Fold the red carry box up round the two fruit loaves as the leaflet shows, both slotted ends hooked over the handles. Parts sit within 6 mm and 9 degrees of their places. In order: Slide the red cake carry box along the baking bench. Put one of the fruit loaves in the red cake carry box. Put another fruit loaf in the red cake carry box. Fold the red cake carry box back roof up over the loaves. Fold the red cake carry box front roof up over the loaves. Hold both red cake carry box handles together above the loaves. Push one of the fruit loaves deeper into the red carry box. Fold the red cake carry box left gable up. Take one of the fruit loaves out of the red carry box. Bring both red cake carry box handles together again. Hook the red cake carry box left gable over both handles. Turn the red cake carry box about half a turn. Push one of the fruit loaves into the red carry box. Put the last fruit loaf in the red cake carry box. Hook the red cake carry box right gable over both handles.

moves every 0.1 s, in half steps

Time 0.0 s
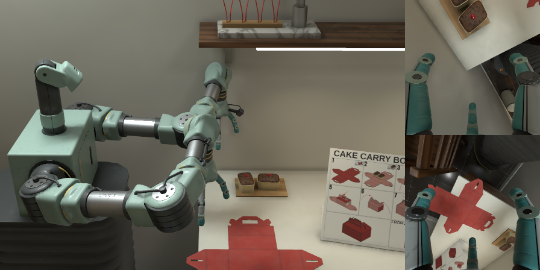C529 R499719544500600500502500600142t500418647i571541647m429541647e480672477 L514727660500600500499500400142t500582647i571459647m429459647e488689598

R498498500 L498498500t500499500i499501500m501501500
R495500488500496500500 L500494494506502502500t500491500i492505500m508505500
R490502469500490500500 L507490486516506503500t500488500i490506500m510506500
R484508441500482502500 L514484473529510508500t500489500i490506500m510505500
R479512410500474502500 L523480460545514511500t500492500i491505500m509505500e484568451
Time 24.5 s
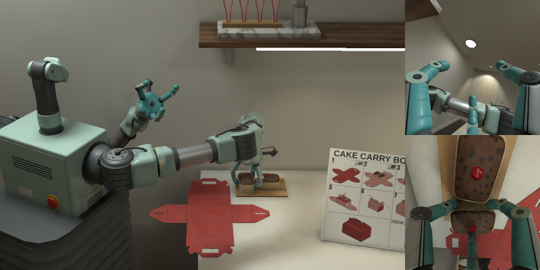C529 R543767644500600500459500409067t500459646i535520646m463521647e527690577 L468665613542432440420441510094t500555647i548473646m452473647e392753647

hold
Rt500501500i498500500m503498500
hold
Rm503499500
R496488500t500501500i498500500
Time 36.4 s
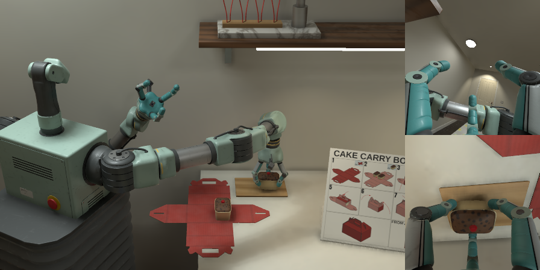C529 R561764643500600500419500558067t500459646i536520646m463522647e525694583 L468665614542432440420441510094t500555647i548473646m452473647e392753647

R490406495500498500500t500503500
R471406484500484500500i498499500
R450422472500466500500t500502500i499500500m503498499
R429450458500450500500
R417474452500442500500t500502500
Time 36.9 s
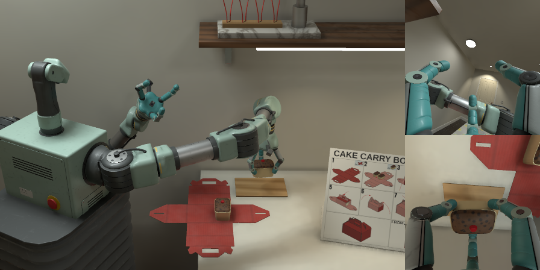C529 R554749638500600500409500542067t500459647i536520646m463522647e528685574 L468665613542432440420442510094t500555647i548473646m452473647e392753647

R412490449500438500500m502498500
R410498449500436500500t500501500
R407500451500436502500i499500500
R407500451500436502500
R408498449500436502500e507492456
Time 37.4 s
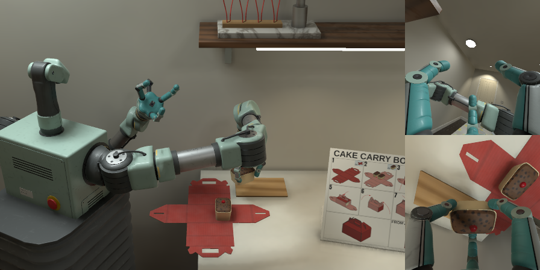C529 R536750629500600500400500498068t500458647i536520647m462522647e531683559 L468665613542432440420442510094t500555647i548473646m452473647e392753647

R410498449500436500500
R410498449500434500500
R410500449500434500500
R409500451498436502500
R409500451498436502500
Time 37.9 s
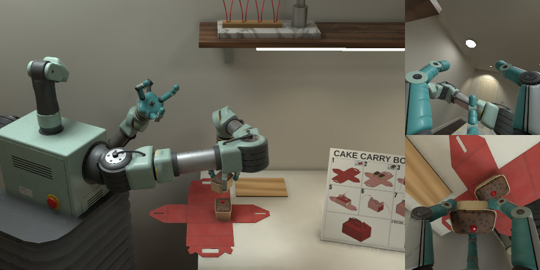C529 R518750619501600500412501453068t500458647i536520647m462522647e532682551 L468665613542432440420441510094t500555647i548473646m452473647e392753647

R409500451498436502500
R410500449500436500500
R412504449500436500500
R415514453500440500500
R435538463500454502500
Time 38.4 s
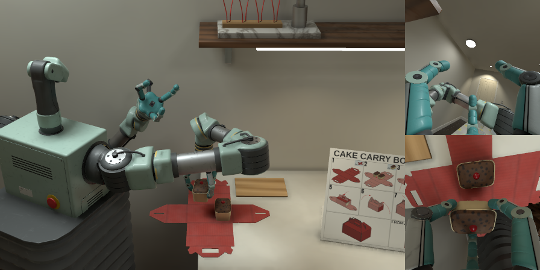C529 R500752609501600500441501419068t500458647i536520647m462522647e533682548 L468665613542432440420442510094t500555647i548473646m452473647e392753647

R456558477500470502500e501524510
R477562488e501526512
R488554495e501522512
R494532498500498500500
hold
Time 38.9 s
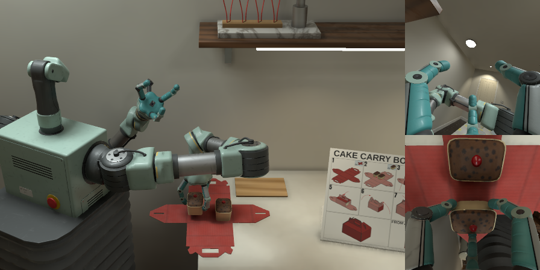C529 R496763607500600500449500414068t500458647i536520647m462522647e533686550 L468665614542432440420441510094t500555647i548473646m452473647e392753647

hold
hold
hold
hold
hold
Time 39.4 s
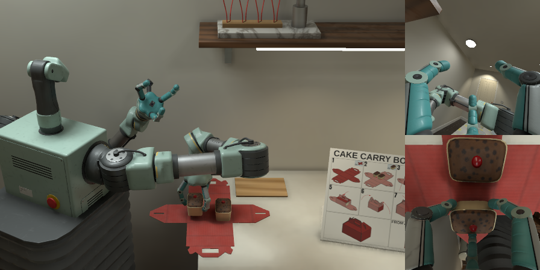C529 R496764607500600500449500414068t500458647i536520647m462522647e533686550 L468665613542432440420441510094t500555647i548473646m452473647e392753647

R498496500
hold
R498496502
hold
R498496500
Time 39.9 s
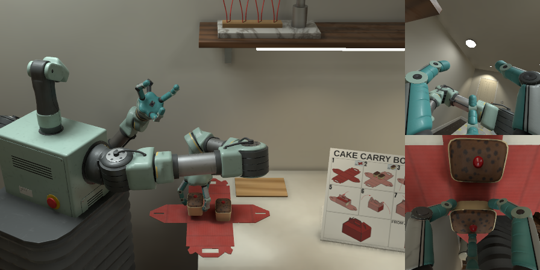C529 R496764607500600500449500414068t500458647i536520647m462522647e533686550 L468665613542432440420441510094t500555647i548473646m452473647e392753647

hold
hold
hold
hold
hold
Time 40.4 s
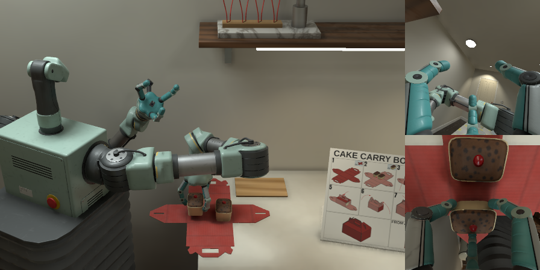C529 R497764607500600500449500414068t500458647i536520647m462522647e533686550 L468665613542432440420441510094t500555647i548473646m452473647e392753647

hold
hold
hold
hold
R498498500
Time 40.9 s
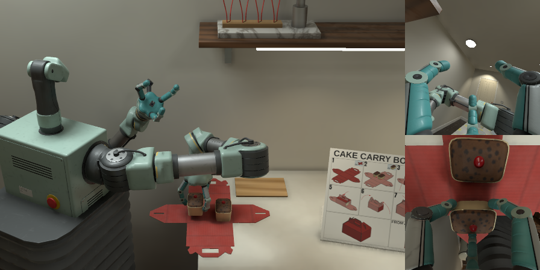C529 R497764607500600500449500414068t500458647i536520647m462522647e533686550 L468665613542432440420441510094t500555647i548473646m452473647e392753647

R498502500
R498510500
R500518498
R500522498
R500518498500502500500
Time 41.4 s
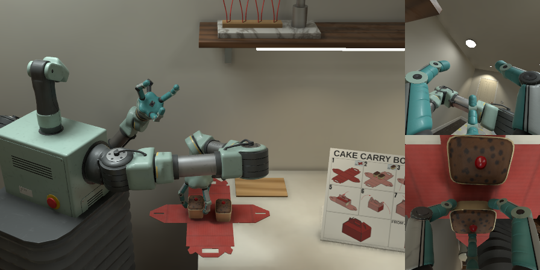C529 R497767607500600500449500414068t500458647i536520647m462522647e533688550 L468665613542432440420441510094t500555647i548473646m452473647e392753647

R498512498
R498504500
hold
hold
hold
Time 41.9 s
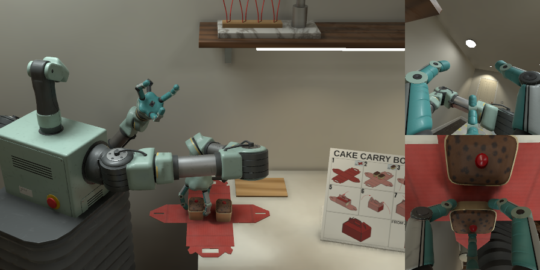C529 R497769607500600500448500414068t500458647i536520647m462522647e533689550 L468665613542432440420441510094t500555647i548473646m452473647e392753647

R496498500
Rt500499500i501501500m501500500
Rt500494500i505504500m496502500
Rt500490500i508505500m493504500
Ri508505500
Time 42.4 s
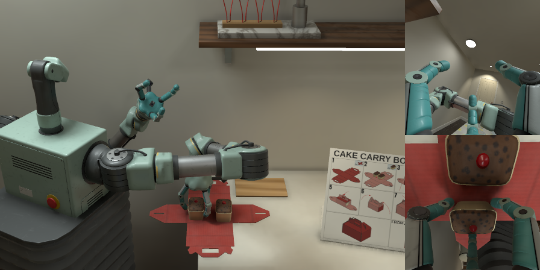C529 R497769607500600500448500414081t500451647i542524647m458524647e533689551 L468665613542432440420441510094t500555647i548473646m452473647e392753647

R498498498i505503500
hold
hold
hold
hold
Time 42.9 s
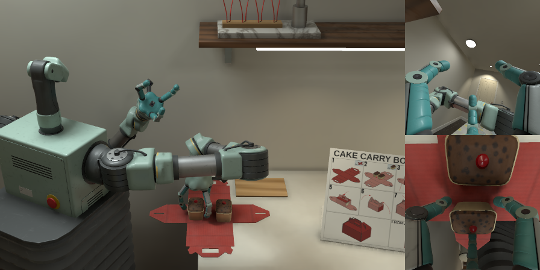C529 R497769607500600500448500414087t500448647i545526647m456526647e533689550 L468665613542432440420441510094t500555647i548473646m452473647e392753647

hold
hold
hold
hold
R496476500
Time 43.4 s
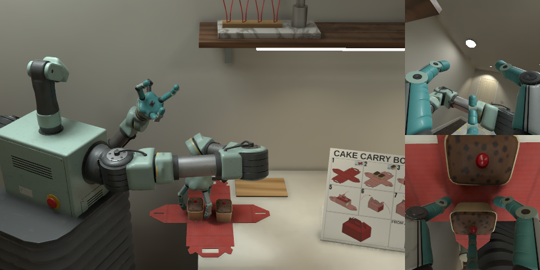C529 R497769607500600500448500414087t500448647i545526647m456526647e533689550 L468665613542432440420441510094t500555647i548473646m452473647e392753647

R496454500
R498422500
R502402498502496498500
R514402497509478493500
R531416494517460485500
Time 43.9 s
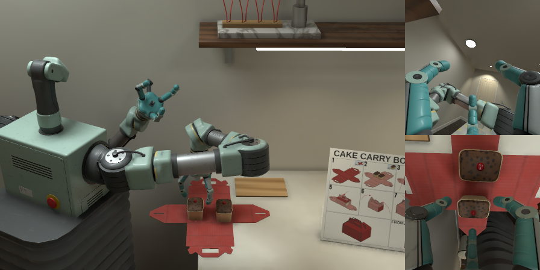C529 R499753607502600503454503411087t500448647i545526647m456526647e533683547 L468665613542432440420442510094t500555647i548473646m452473647e392753647

R545440493524442480500
R553460492530434478500
R557470492530428476500
R559474492532428474500
R561476493532426474500
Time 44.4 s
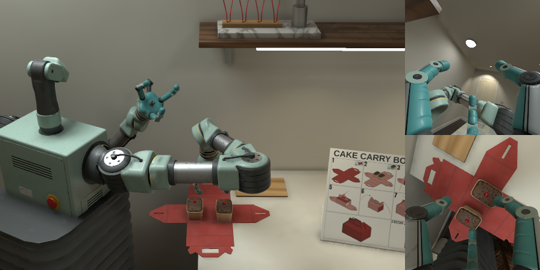C529 R510745606510596527501527404087t500448647i545526647m456526647e531683528 L468665613542432440420441510094t500555647i548473646m452473647e392753647

R561476493532426474500
R561476493532426474500
R561476493534428475500
R563476493534428475500
R565476493534428475500
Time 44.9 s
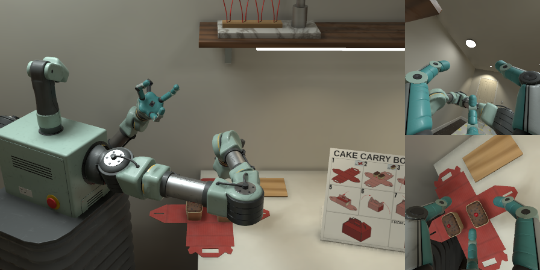C529 R523741606505585552553542426087t500448647i545526647m456526647e525691506 L468665613542432440420441510094t500555647i548473646m452473647e392753647

R565476495534426475500e468532443
R565476495534426475500e479526462
R563476495534428475500e488518479
R561476495532430474500e496508496
R552478496528440478500
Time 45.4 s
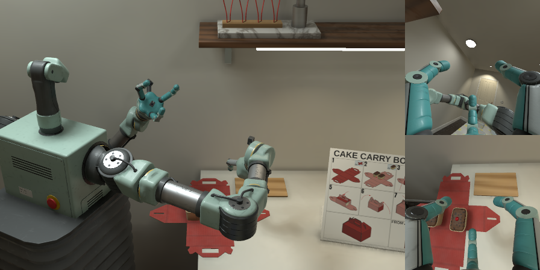C529 R536737605487572568587542473087t500448647i545526647m456526647e520696498 L468665613542432440420441510094t500555647i548473646m452473647e392753647

R542482497523450482500
R524486500515468487500
R510492499509482493500
hold
hold
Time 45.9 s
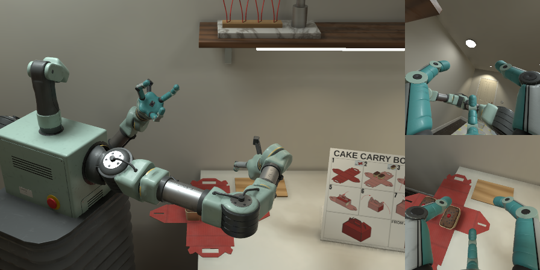C529 R541735605479567571593537493087t500448647i545526647m456526647e521696500 L468665613542432440420441510094t500555647i548473646m452473647e392753647

R496496498500500500500
hold
hold
R498498500 B495505493
B485514478
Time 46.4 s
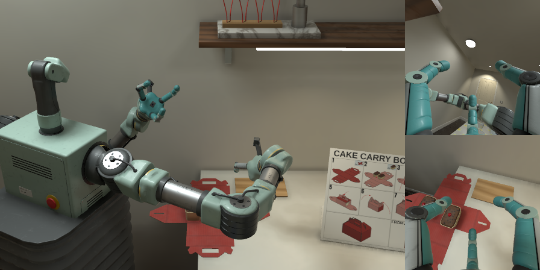C529 R541735604479567571592538492087t500448647i545526647m456526647e520696499 L468665613542432439420441511094t500555647i548473646m452473647e391753647

B474525462
B466534450
R483486493 B461539442
B460541439
B462538443
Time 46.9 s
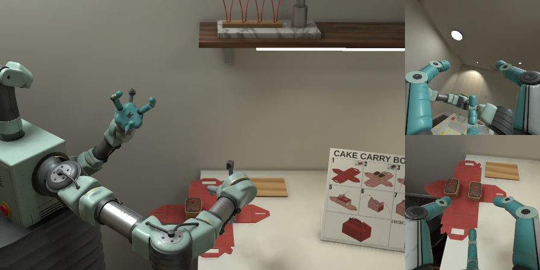C529 R517734564495567574589537473087t500448647i545526647m456526647e481696469 L447664588527432432423442527094t500555647i548473646m452473647e382753639

B468532452
B477523465
B488512481
hold
hold
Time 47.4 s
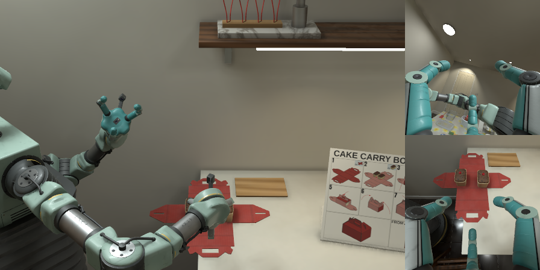C529 R507735550501567574586537465087t500448647i545526647m456526647e457695456 L440665580522432430426442534094t500555647i548473646m452473647e377753635

hold
hold
hold
hold
hold
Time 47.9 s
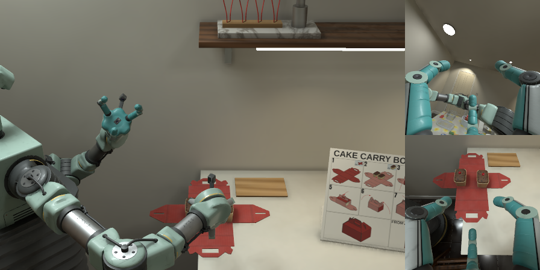C529 R506734550501567574586537466087t500448647i545526647m456526647e457696456 L439665580522432430426442534094t500555647i548473646m452473647e377753635

hold
hold
hold
hold
R494496500i499500500 L494498498502500498500t500499500i499500500m501500500
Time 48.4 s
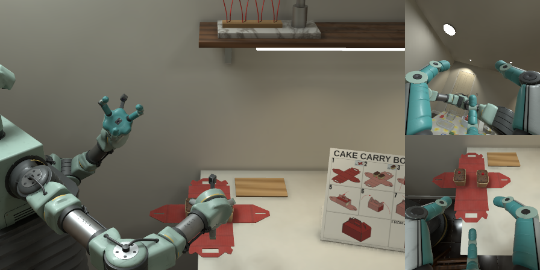C529 R507735551501567574586537466087t500448647i545526647m456526647e457696456 L440665580522432430426442534094t500555647i548473646m452473647e377753635

R496502500t500503500i496498500m503498500 L499506482515498493500t500490500i492505500m508504500
R496510500t500512499i485491498m515491498 L505516460533496486500t500488500i489506500m511506500
R498522500t500503500i496498500m504498500 L511530431556492478500t500488500i489506500m510506500
R496530500t500513498i485491497m516491497 L517542411572488471500t500488500i490506500m510506500
R496534500t500496500i506503501m494504500 L520556401585484466500t500488500i490506500m510506500
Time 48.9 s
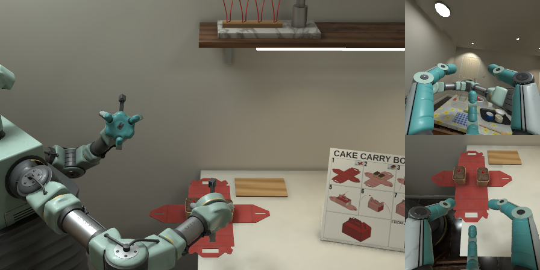C529 R507739551501567574586537466061t500459646i533519645m468519646e457696456 L442671568518454413418444512063t500539647i535480647m465480647e381745640

R494536498 L522564399589482465500t500488500i490506500m510506500
R496536498 L523570405587482466500t500495500i490506500m510506500
R494536498 L525574414583480468500t500495500i496502500m505503500
R496536498 L526580426579478470500t500496500i496502500m505502500
R496536500m499500500 L525584434572476471500t500493498i493504497m507504497e533404511
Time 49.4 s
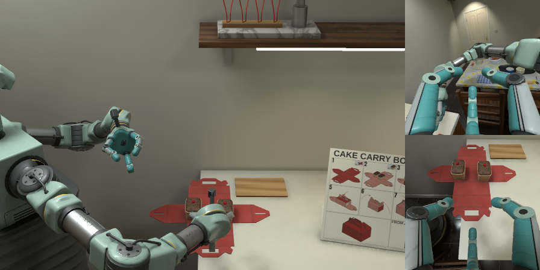C529 R507747550501567574586537466079t500452647i541524647m459524646e457696456 L448688549526506404408470473040t500528647i525486647m476486647e390723649

R496536500 L524586446566476475500t500499500i498501500m502501500e528420502
R494536500 L523590456560476476500e527436490
R494530500 L527594468554474478500t500502501e523458482
R496522500 L528600478548472480500e518488477
R496512500 L529602490542472481500e512514475
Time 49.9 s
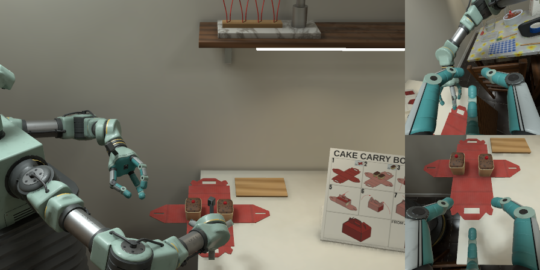C529 R506754550501567574586537466080t500452647i541524647m458524646e458696457 L455709542546536419413500451037t500527647i523487646m477487647e394711648

L528606500536472481500e506540470
L531610512531470482500e496566472
L530616522525470484500
R496496500 L532620532519468485500
L533624545513468485500
